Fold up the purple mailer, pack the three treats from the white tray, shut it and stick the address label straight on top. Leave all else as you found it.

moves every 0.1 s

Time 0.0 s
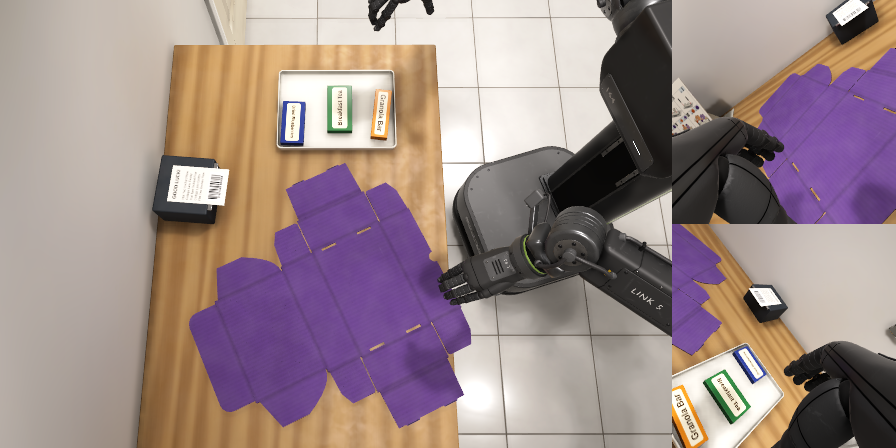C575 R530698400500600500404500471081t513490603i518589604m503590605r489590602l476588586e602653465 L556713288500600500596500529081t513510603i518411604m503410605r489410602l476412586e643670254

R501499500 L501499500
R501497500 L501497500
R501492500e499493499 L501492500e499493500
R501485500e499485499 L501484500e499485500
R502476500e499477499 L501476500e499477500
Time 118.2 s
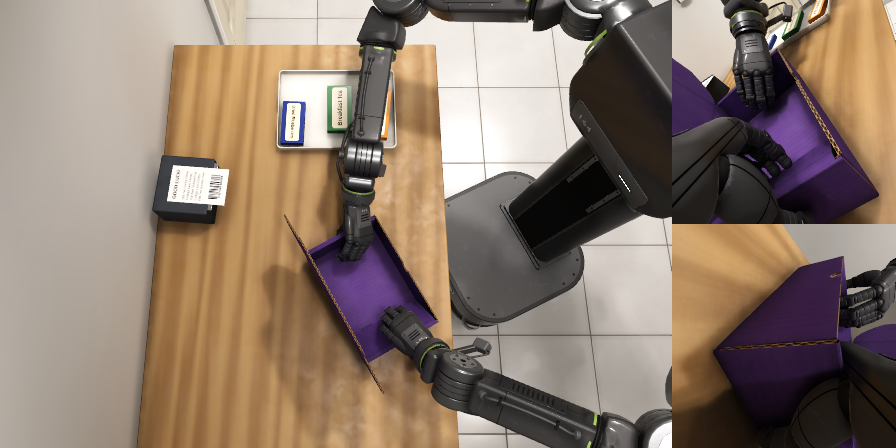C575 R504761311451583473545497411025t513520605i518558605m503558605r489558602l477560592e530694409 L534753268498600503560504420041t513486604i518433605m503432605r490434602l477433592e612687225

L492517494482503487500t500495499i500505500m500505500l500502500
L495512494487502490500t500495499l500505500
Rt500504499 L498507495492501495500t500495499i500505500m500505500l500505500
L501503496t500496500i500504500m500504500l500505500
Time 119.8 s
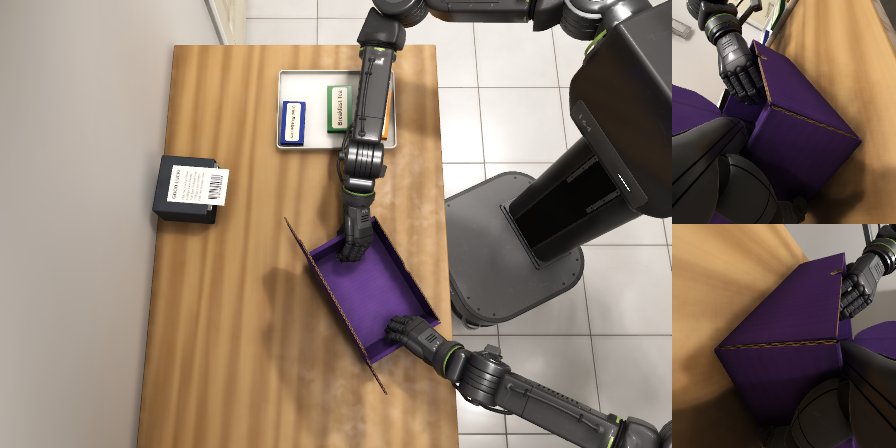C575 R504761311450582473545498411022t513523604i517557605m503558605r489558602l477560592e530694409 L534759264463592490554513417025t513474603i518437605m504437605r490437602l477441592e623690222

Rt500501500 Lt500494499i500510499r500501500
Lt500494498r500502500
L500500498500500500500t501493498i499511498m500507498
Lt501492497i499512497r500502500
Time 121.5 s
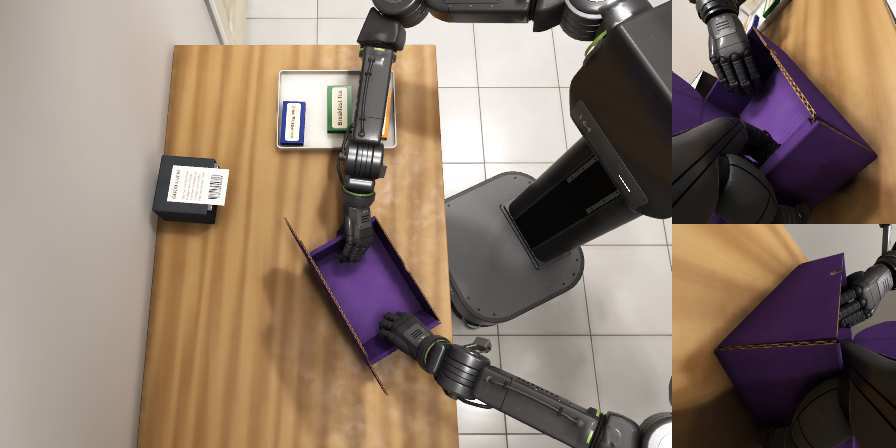C575 R504761311450583473545498411024t512521605i517557605m503558605r489558602l477560592e530694409 L533758265489599487558495419036t513480604i518432606m503432606r490434602l477436592e612686225

L495500506497497476500t500502501i499505500m500501500r500505500l500505500
L497500503498498484500m500501500r500501500
L500500501t500501500i499505500
L501501499i500506500m500499500r500499500l500505500
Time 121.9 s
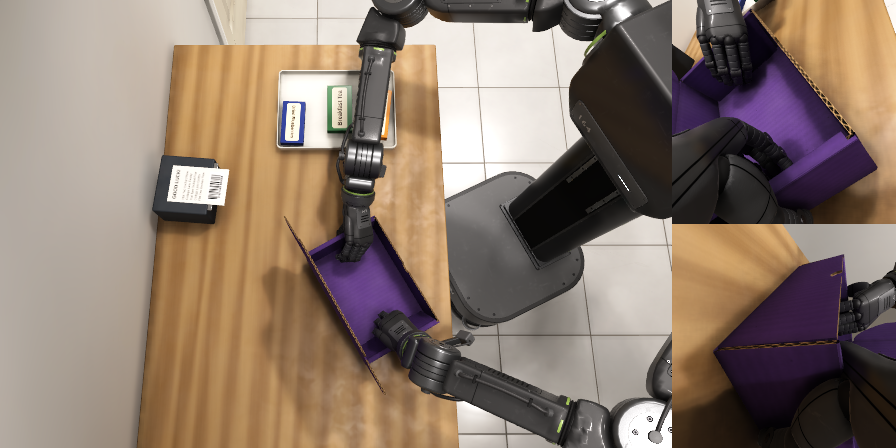C575 R504761311451583473545498411025t512520605i517557605m503558605r489558602l477560592e530694409 L532759266511598485558481421038t513485605i517436606m503433605r490435602l477441592e604685230

Rt501501500 L502501498500500503500t500498500i500502500m500501500l500498500
L504501497501501510500t501484497i500508498m500505499r500502500
Rt501502500 L505501497501502517500t503470491i500514496m500509498r500504499
L505501497502502521500t504465485i499520493m500510497r500505499l500499500
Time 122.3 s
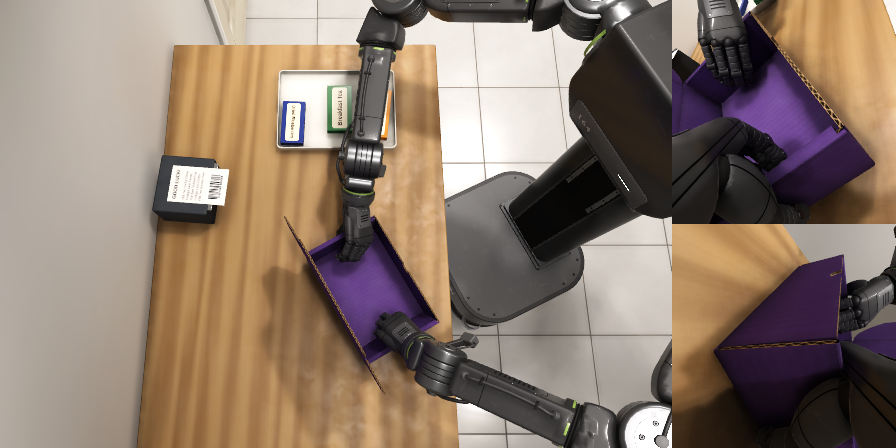C575 R504761311451583473545498411024t513521605i517557605m503558605r489558602l477560592e530694409 L533759265503599485558486420027t513477604i518440605m503437605r490436602l477439592e608685228

L505500498502503522500t504470487i499519494r500505499l500501500
L505500499502503522500t504470486i499522493m500509498r500504499l500502500
Rt500502499 L504500499502503522500t504472487i500522493r500505499e527508490
L504501499502502523500t504473487i500522493m500508499l500502500e525509492
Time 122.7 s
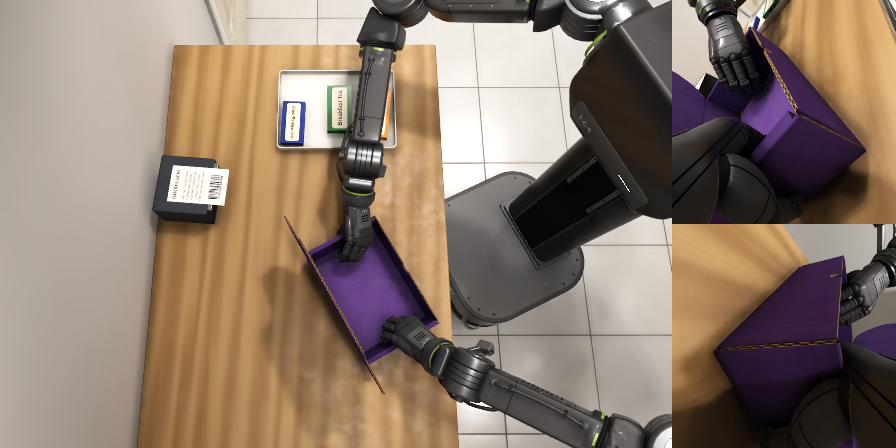C575 R505761311451583473545498411025t513520605i517557605m503558605r489558602l477560592e530694409 L533759264481597487558500418016t512471602i517444604m503442603r490441601l477440592e617688223

L503501500502502519500t504473487m500506499l500502500e520507494
Lm500505499r500502500l500502500
Rt500503499 L501500503501501506500t504476488i499515494m500505499l500502500
Rt500504500 Lt505475488r500502500l500503500
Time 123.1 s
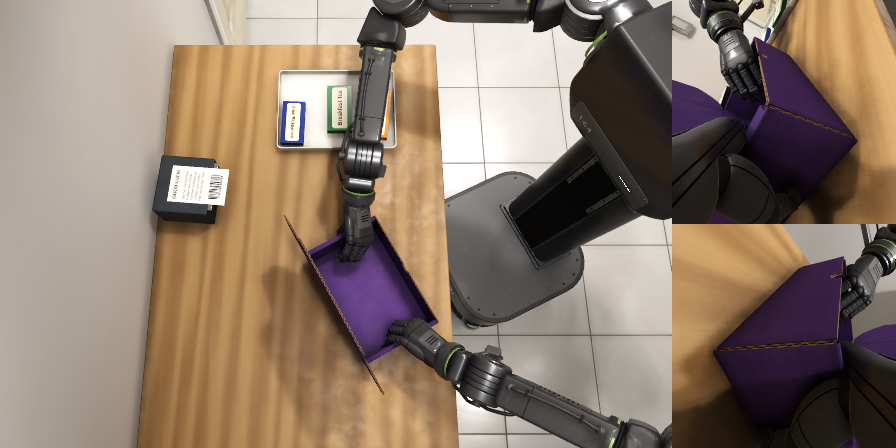C575 R505761311451583473545497411025t513520604i517557605m503558605r489558602l477560592e530694409 L534759263463592490555513417004t512466601i518451604m503447603r490444601l477443592e623689222

Lt505475487i498517493m500506498r500502500
hold
L499500503r500502500l500503499
Li503517492m501505498
R500504501i500499500m500497500r500498500l499498500 L498499502499500501500t506477488i503514494m501504498
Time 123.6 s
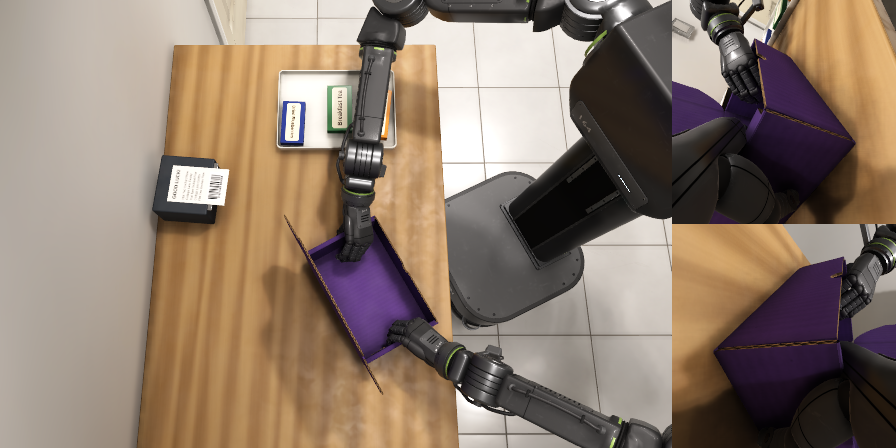C575 R504761311451583473545498411025t513520605i517557605m503558605r489558602l477560592e530694409 L534759263462592490555514417004t511466602i513451604m503448603r489446601l476444592e623689222

R501502501496500500500t500502500i500496501m500495500r500496500l499496500 L497500502496500505500t506482492i504511496m501502499l501501500
R501499501494500499500t500501500m500495500r500496500l500495500 L495500502493501510500t505486495i503509497m500501500
R502496501492500498500i500495500m500495500r500496500l500494500 L494500503491501515500t504489496i502507497m499500500l500501500
R501495501492501498500i500493500m500495500r500496500l500494500 L493501502490501516500t503491497r500500501
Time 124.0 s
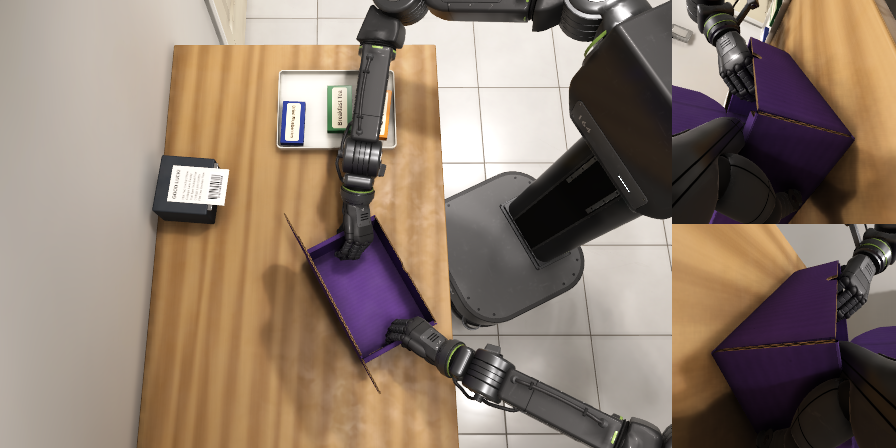C575 R505760311452582469545493411023t513518605i517553606m503552605r489554602l477555592e530694410 L532759263455588485553513416006t513468603i517451604m503448604r489446601l477444592e624691222

R501498500i500493499m500495500r500496500l500494500 L495503502492501512500t502492497i500505498m500499500
R501502499i500494500m500495500r500495500l500494500 L497506501495500507500t502493498i499503499
R501506498i500494500m500495500r500495500l500494500 L498509500t500492498r500501500
R501507497500501500500i500495500m500494500r500495500l500495500 L498511500498499501500t500493498i499502500m500499501
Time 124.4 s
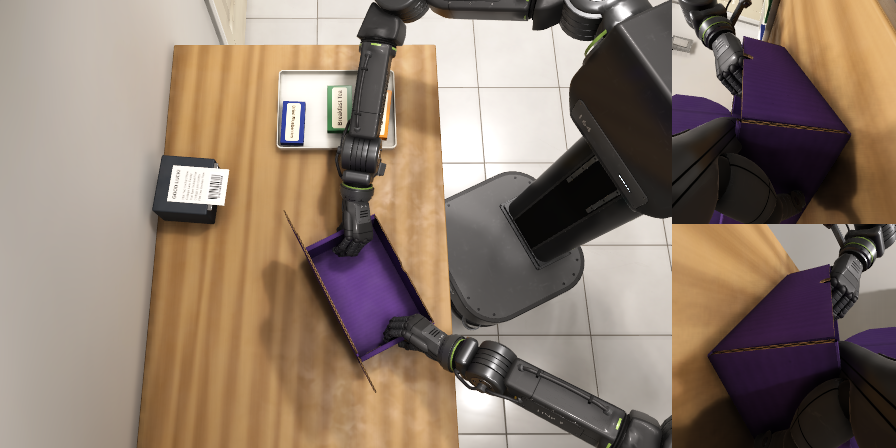C575 R505760311453581466544488411019t513515605i517546606m503546606r489549602l477547592e530694410 L531759264446582480551513415008t514470603i517452604m503447604r489446602l477445592e627696223

R500507497t500510499i500498499m500500499r500493500l500495500 L498511499
Rt501512498i500499498m500501499r500494500 Lt501493498
Rt501511499i500504500m500505500r500499501l499502500 Lt501498499i500500499m500500499
Rt501508499i500510501m500509501r500508500l499510500 Lt501500500r500499500l500499500
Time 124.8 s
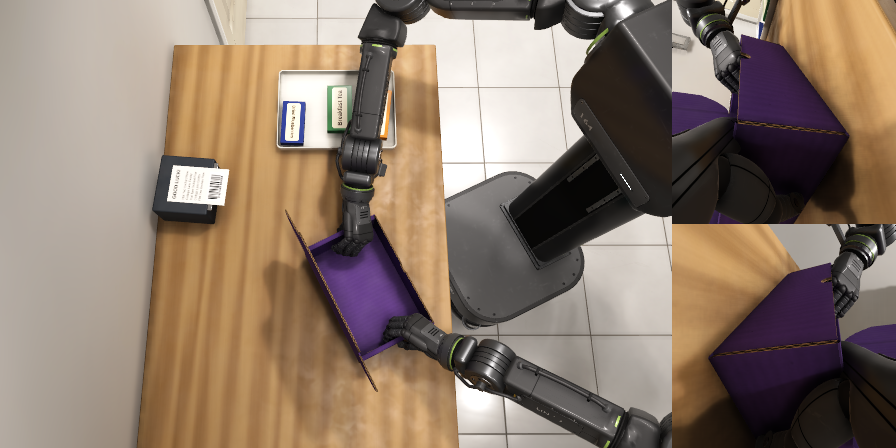C575 R505760311453582467543489410016t512516605i517543604m503545605r489543602l477543592e530694410 L531759264447582479552512415008t512470604i517452604m503446604r489447602l477445592e626696223

Rt501505499i500514501m500511501r500516501l499514500 Lt501501500i500498500m500499499r500498500l500498500
Rt501506499m500509500r500513500l500510500 L498509498t501501500i500497500m500498500r500497500l500497500
Rt501507499r501508500l500507500 Lt501502500i500496501m500497501r500496500l500497500
Rt502508499l501505500 Lt501502500i500497500m500498500l500497500
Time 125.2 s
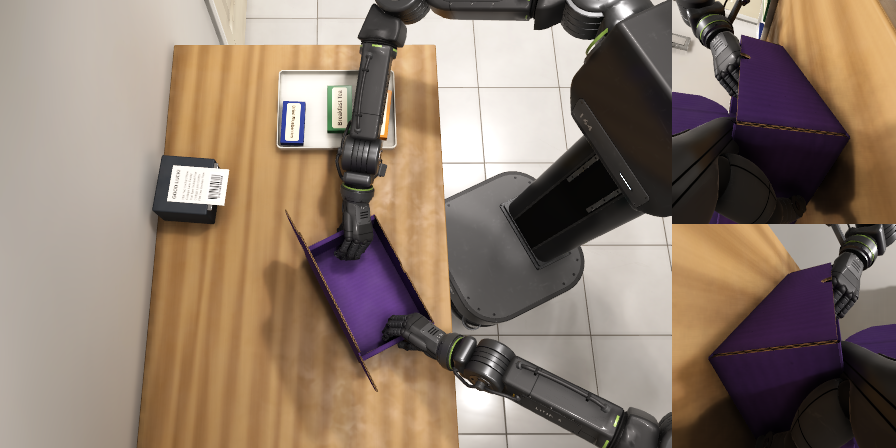C575 R505760311453582467543489410029t511515605i517556605m503556605r489556603l476556592e530694409 L531760264447582479552512415013t513473604i517450604m503445603r489444602l477443592e626697223

Rt502509499 Lm500499500
Rt502511499 Lm500501500
Rt502512498
Rt502512498
Rt502513498 Lm500501500
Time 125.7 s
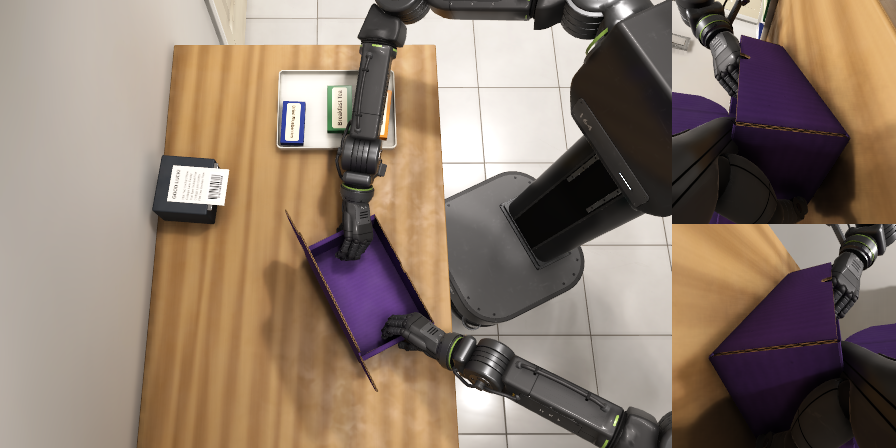C575 R505760311453582468543489410029t512516605i517557605m503557605r490558603l477560592e530694409 L531760264447582479552512415016t513475604i517448604m503445604r489442602l477440592e626697223

Rt502514498
Rt503514497
Rt503515497 Lt500499500
Rt503515497
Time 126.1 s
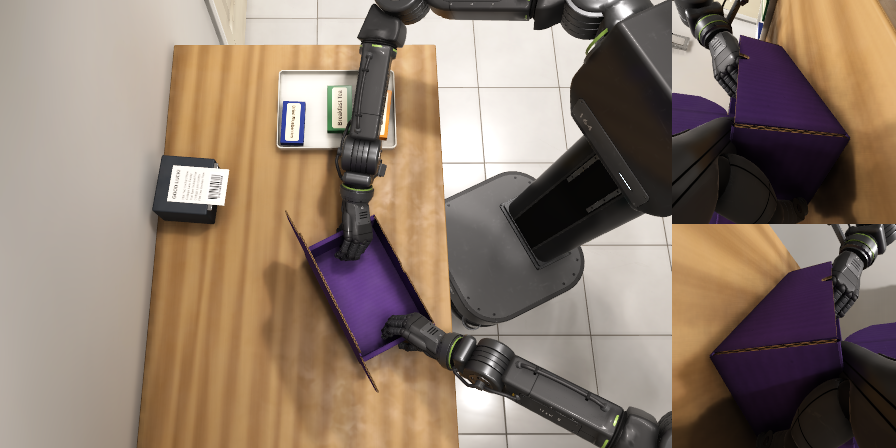C575 R505760311453582468543489410028t512517605i517557605m503557605r490558603l477560592e530694409 L531760264447582479552512415016t513475604i517448604m503445604r489442602l477440592e626697223

Rt503516497
hold
Rt503517496 Lt500498499
hold
Rt503517496
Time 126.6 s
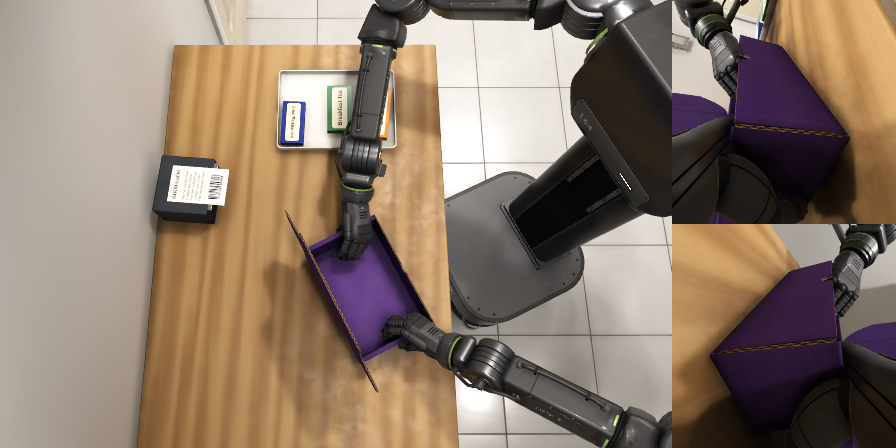C575 R504760311453582468543490410027t512518605i517557605m503557605r490558603l477560592e530694409 L531760264447582479552512415016t513475604i517448604m503445604r489442602l477440592e626697223

R500502500498499501500t503515496i500503500m500503500r500503500l500503500 L497505497499501502500t500504500i500495501m500496501r500497500l500497500
R498497505497500501500 L495500498500503502500t500506500i500494501m500495501
R497495507t503514496 L493497498500504503500t500508500i500494501m500495501
R498495507497500500500t502513496 Lt500505501i501496501
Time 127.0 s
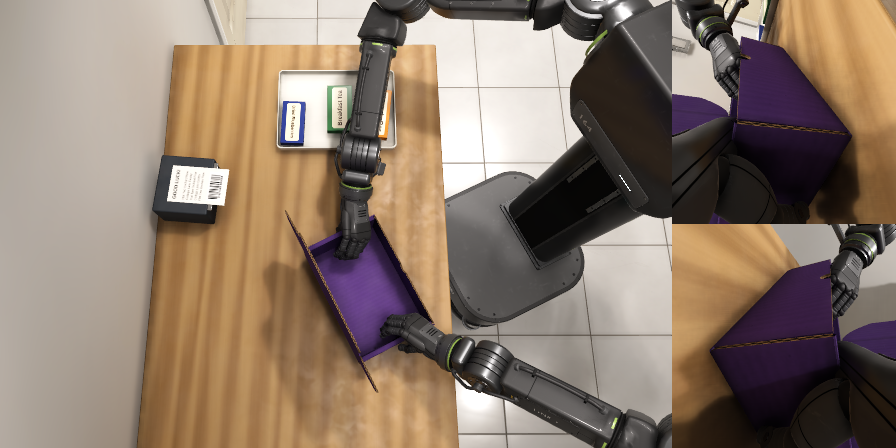C575 R504760312452582468542490410027t514521604i517560605m503560605r490560603l477562592e530694411 L530759264447582480550512415024t513479604i517443605m503442605r489439602l477438592e624695223

R502492504t500510497 L498493500
R505483503t499506498 L502484501
R507475503t499503499 L505475502i500499500m500499500
R507469502t499499501 L506469502500500500500
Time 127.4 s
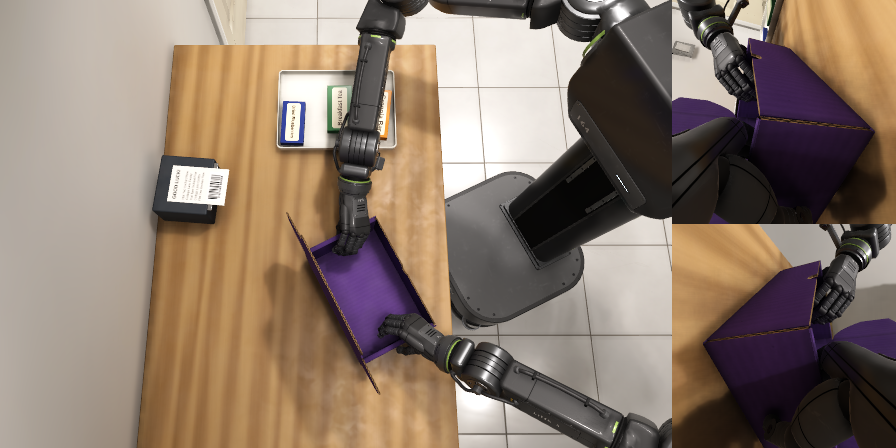C575 R503755313453582467542488410018t514530602i517560605m503560605r490561603l477563592e531692414 L529755264445581481549513414030t513483605i518440605m503440605r489439602l477438592e625693222

R506473502t498491503 L505473502
R504482501t498490503
Rt499491502
hold
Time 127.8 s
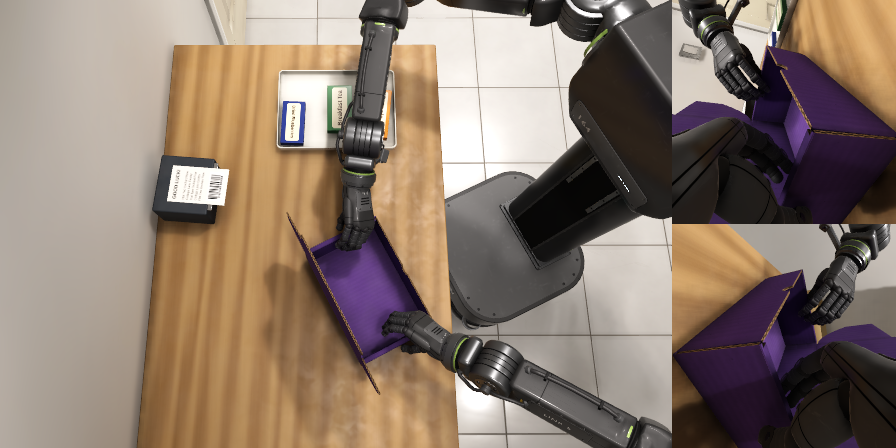C575 R505748314453581466542487410028t513520605i517560605m503560605r490561603l477563592e531689416 L530749264445581481549513414031t513483605i518440605m503439605r489439602l477438592e627689221

hold
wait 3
R502500501 L502500500
hold
R502500502
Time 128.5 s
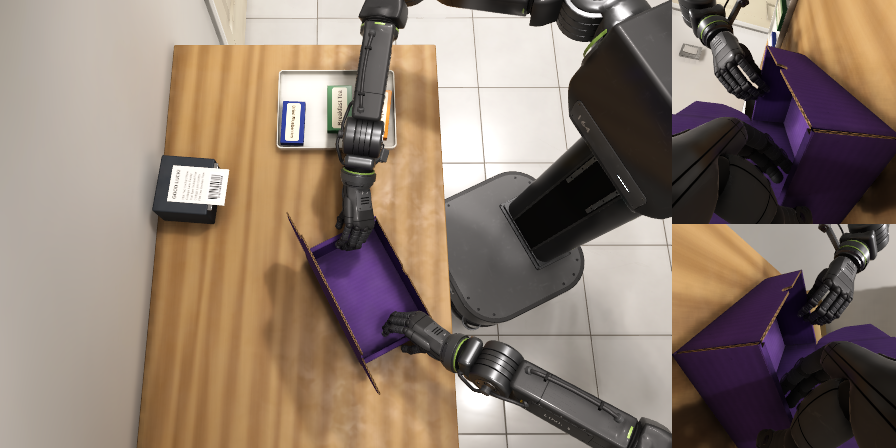C575 R505748314453581466542487410030t513519605i517560605m503560605r490561603l477563592e531689417 L530749264445581481549513414031t513483605i518440605m503439605r489439602l477438592e627689221

R502500501
hold
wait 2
R501497500 L502497501
R501491500e499491499 L502491501e499490500
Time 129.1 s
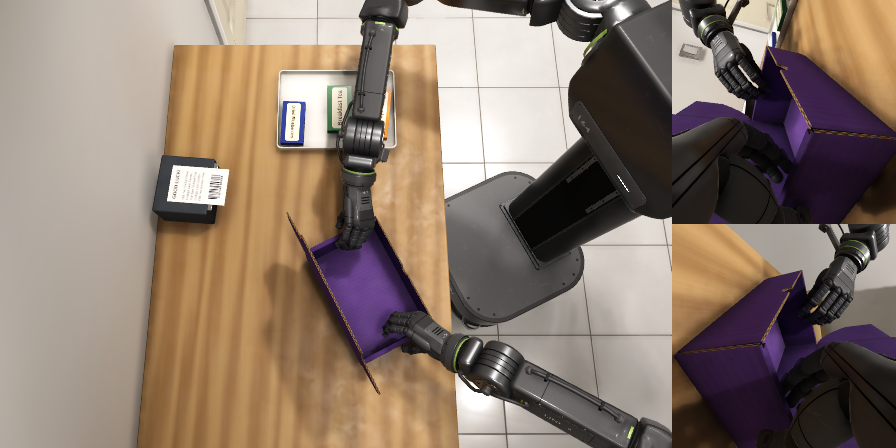C575 R505748314453581466542487410030t513518605i517560605m503560605r490561603l477563592e531689417 L530748264445581481549513414031t513483605i518440605m503439605r489439602l477438592e627689221

R501482501e499483499 L501482501e499482500
R502472501e500475500 L501473501e498474500
R502469501e500472500 L501469501e499471500
R502468500e499470499 L501468501e499469500
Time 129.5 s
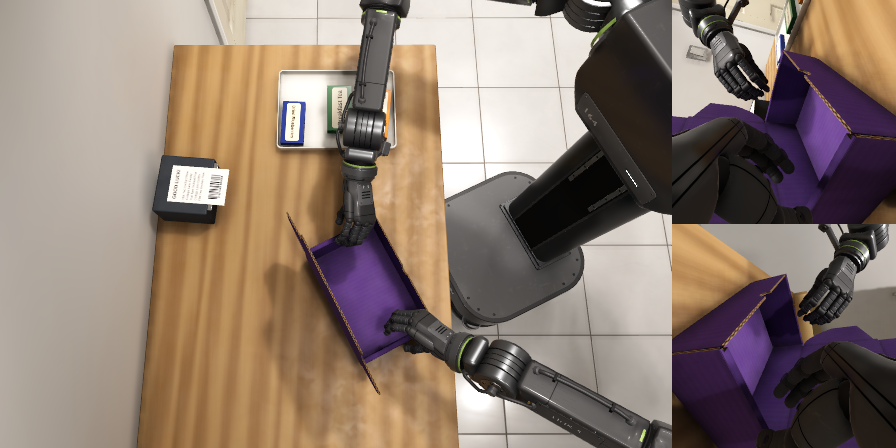C575 R505740314453581466542487410030t513518605i517560605m503560605r490561603l477563592e531682417 L531740264445581481549513414031t513483605i518440605m503439605r489439602l477438592e627682220

R502471500e499471498 L501470501e498471500
R501474500e499474498 L501474501e498473500
R501480500e500478498 L501480501e498478501
Re500485497 Le498485501
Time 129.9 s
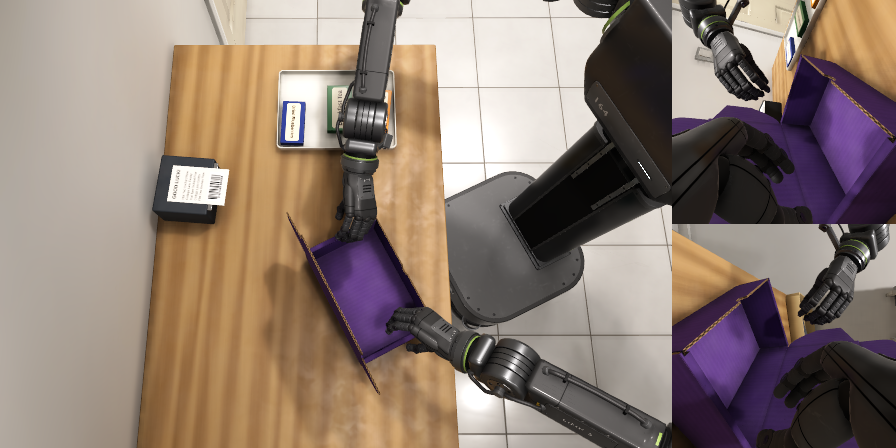C575 R505732314453581466542487410030t513518605i517560605m503560605r490561603l477563592e531673417 L530732264445581481549513414031t513483605i518440605m503439605r489439602l477438592e627673220

hold
hold
L501499500
hold
hold
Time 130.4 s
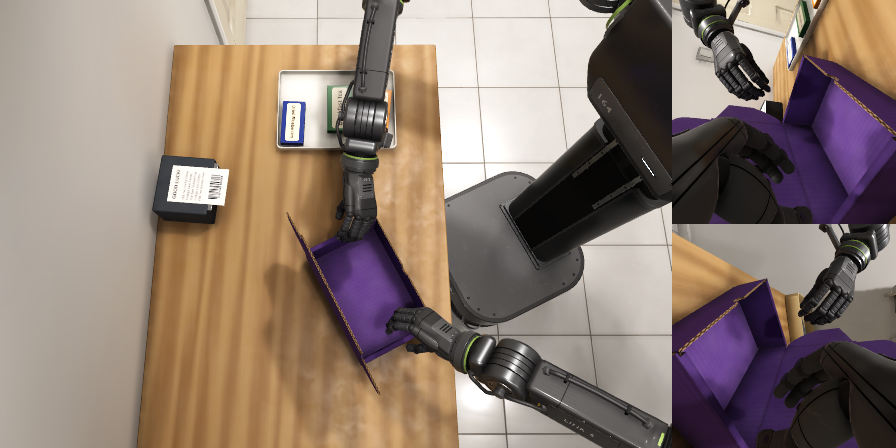C575 R505731314453581466542487410030t513518605i517560605m503560605r490561603l477563592e531671417 L530731264445581481549513414031t513483605i518440605m503439605r489439602l477438592e627671221

R503499512498512496500 L504496497506494497500i500499500m500499500r500499500l500499500
R503499524497523492500 L507493493511487494500
R502500535495533488500 L510490489516482492500l500499500
R500499539495537488500 L511489489517480492500
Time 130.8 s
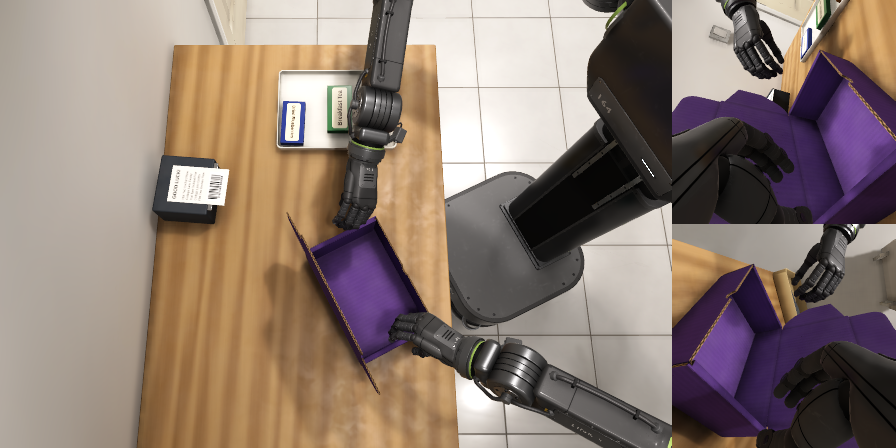C575 R505732322453585475518482403030t513518605i517560605m503560605r490561603l477563592e536677423 L533729261453587484561519423032t513483605i518439605m503438605r489438602l477437592e630672220

R499500540494538487500 L511490487517480491500
R500500540495538487500t500498500i500502500m500502500r500502500l500502500 L510490487517480491500
R502502543495538487500t500492500i500507500m500508500r500508500l500507500 L510491486517479491500
R504503548495538487500t500487500i500513500m500513500r500512500l500512499 L510490486517479491500
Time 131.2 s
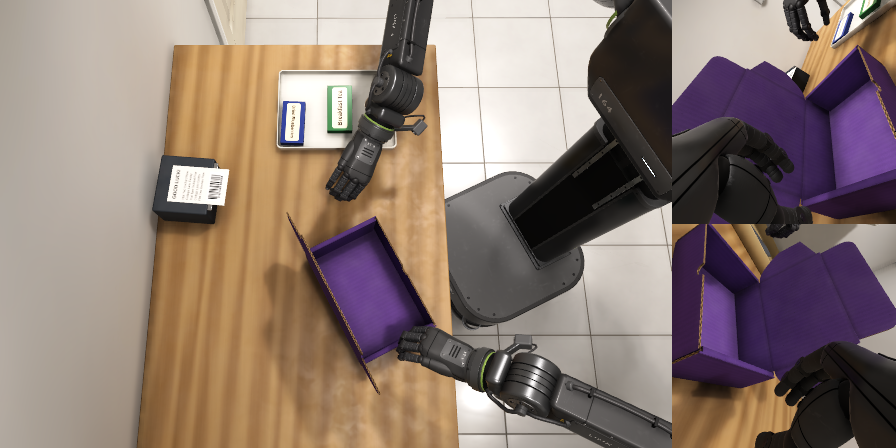C575 R505732334458590487479477405034t513516605i517563606m503563605r490563603l477565592e545684433 L536727258463593491577525441032t513483605i518439605m503438605r489438602l477437592e635672219

R506505552495537488500t500483500i500516500m500517500r500514500l500513498 L510490487517479491500
R508505555495537487500i500512500r500512499l500509498 L511489487517480491500
R509506556495537487500 L511490487517480491500
R509507556495537487500 L511491486518480491500
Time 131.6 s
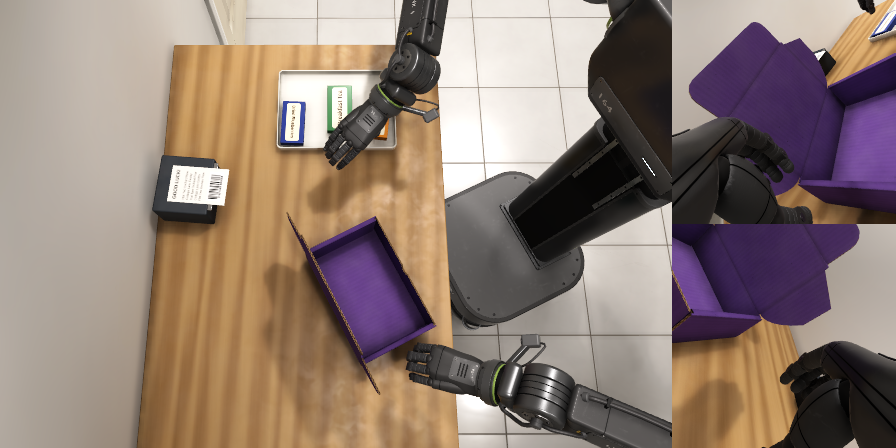C575 R508734354470595498435478427066t513500605i518578606m503579605r490579602l477578590e553682442 L540724253475597504592525469032t513483605i518439605m503438605r489438602l477437592e640672218

R509508556495537487500l500501500 L510491486518480491500
R509508556495537487500 L510491486517480491500
R509508556495537486500l500501500 L511490486517480491500
R509508557495537486500l500501500 L511491486517480491500
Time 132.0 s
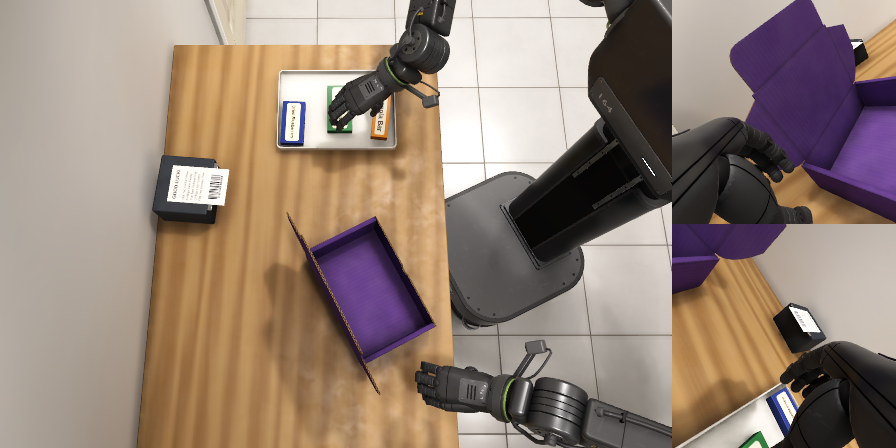C575 R511737372485599502409487462067t513499605i518579606m503579605r490579602l477579590e558674449 L543721249483597519598519495032t513483605i518439605m503438605r489438602l477437592e644670218

R509508557496538486500 L511491486517479491500
R509508555496536487500 L511492486517479490500
R506505540497526490500 L512491486517480490500
R504503523 L511492486516481491500
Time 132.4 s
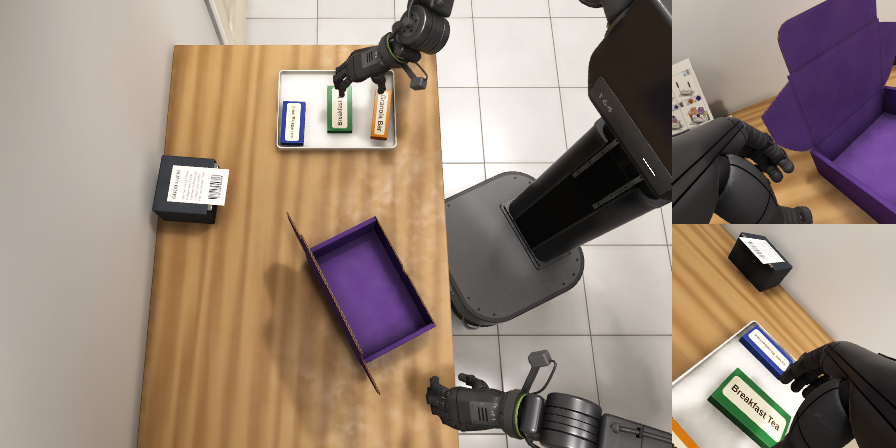C575 R513739387497600500400497495067t513499605i518579606m503579605r490579602l477579590e561664454 L546718245487594532598508518032t513483605i518439605m503438605r489438602l477437592e647669217

L508494490512486494500
hold
hold
hold
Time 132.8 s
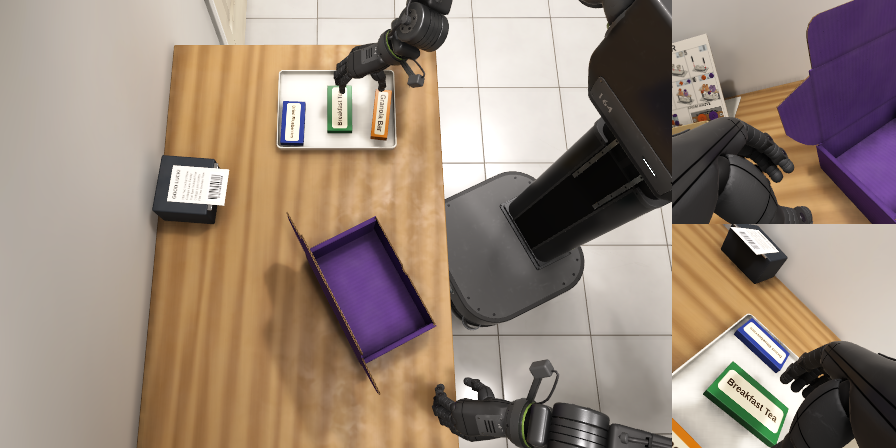C575 R514739389500600500400500500067t513499605i518579606m503579605r490579602l477579590e562663454 L548717243487590541595500530032t513483605i518439605m503438605r489438602l477437592e649668217

hold
R489512499
R478525499
R469535498501500500500
R470539499e491537485
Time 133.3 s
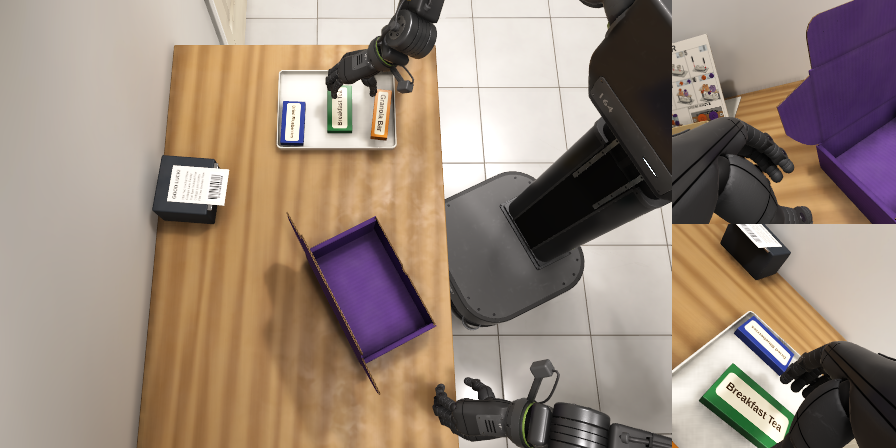C575 R508745389500600500400500500067t513499605i518579606m503579605r490579602l477579590e560669452 L548717243487591540595500530032t513483605i518439605m503438605r489438602l477437592e649668217

R478538499
R488535500 L502499501
R496529500
R500522500
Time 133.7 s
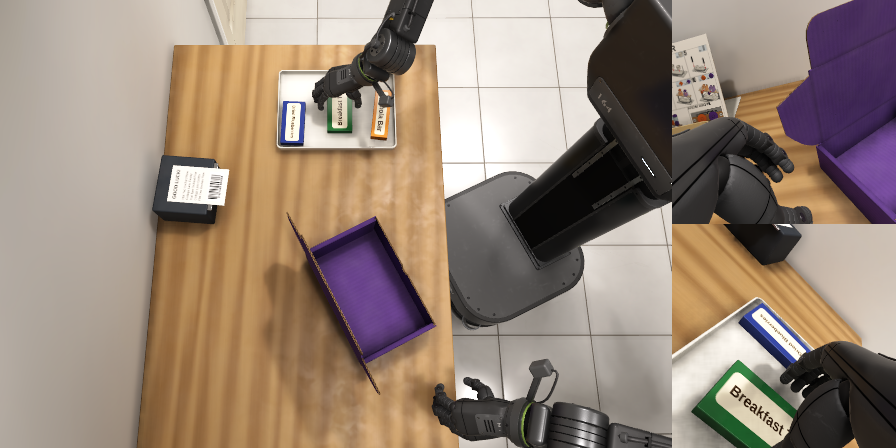C575 R502757388500600501400500499067t513499605i518579606m503579605r490579602l477579590e559679448 L548717243487591540595500530032t513483605i518439605m503438605r489438602l477437592e649668217

R501514500
hold
hold
hold
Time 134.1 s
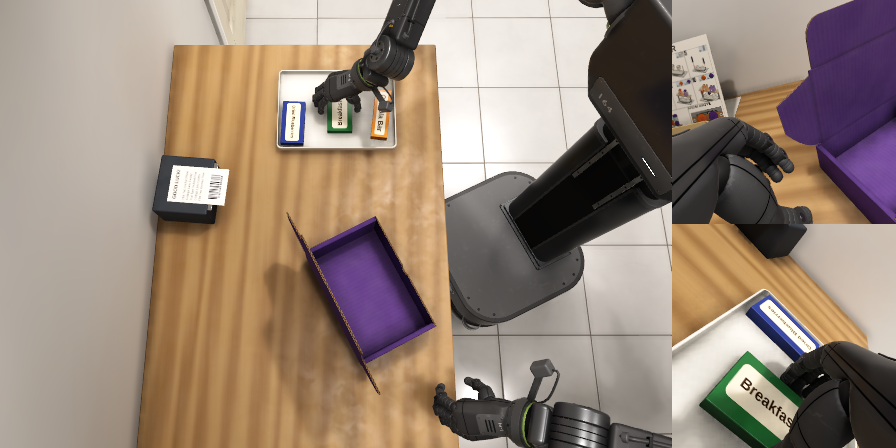C575 R502761388500600501400500499067t513499605i518579606m503579605r490579602l477579590e559681447 L548717243487591540595500530032t513483605i518439605m503438605r489438602l477437592e649668217

Rt500502500i500499500m500497500r500496500l500497501
Rt500507500i500493500m500491500r500494500l500495501
Rt500511500i500490500m500489500l500495501
Rt500502500i500499500m500499500r500496500l499499500
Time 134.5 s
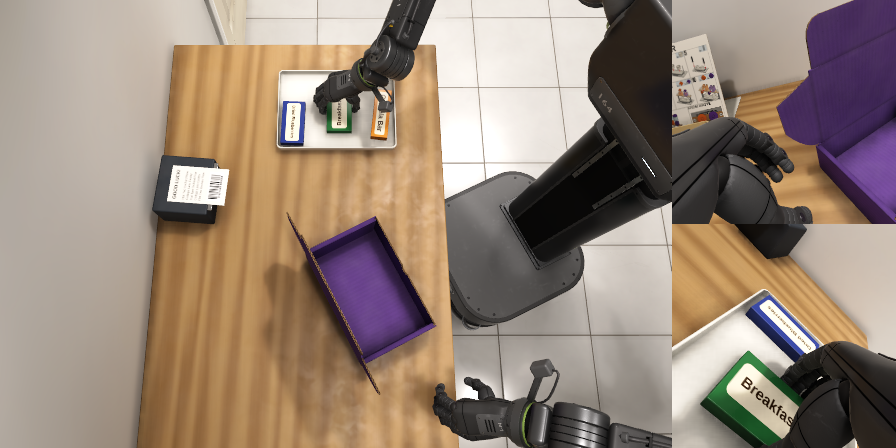C575 R502761388500600501400500499054t513506605i517572606m503572605r490574602l478571593e559681447 L548717243487591540595500530032t513483605i518439605m503438605r489438602l477437592e649668217

Rt500507500i500497500m500499500r500495500l499498499
Rt500511500i500495500m501498500r500495500
Rt501512499
Rt500511499i500494500m500496500r500498500l500499499
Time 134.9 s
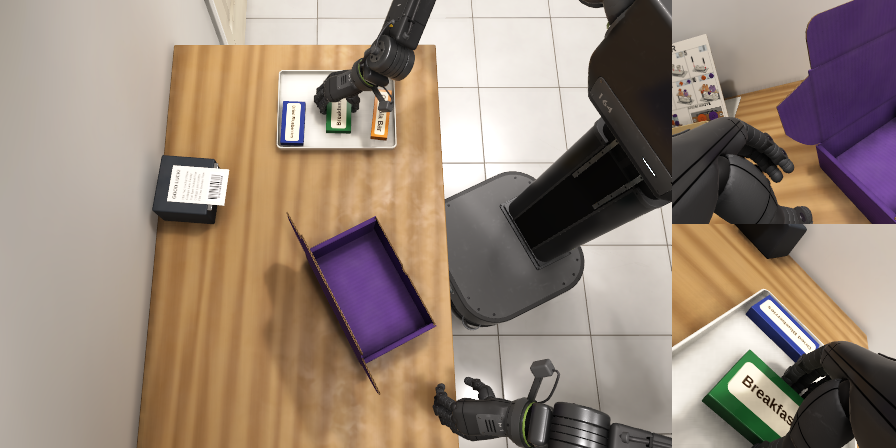C575 R502761388500600501400500499051t513508605i518572606m504572605r490571602l477570592e559681447 L548717243487591540595500530032t513483605i518439605m503438605r489438602l477437592e649668217

Rt500511499
Rt500511499i500493500m500496500r500498500l500498500
R501499501
R501495501
R501489501
R501479500
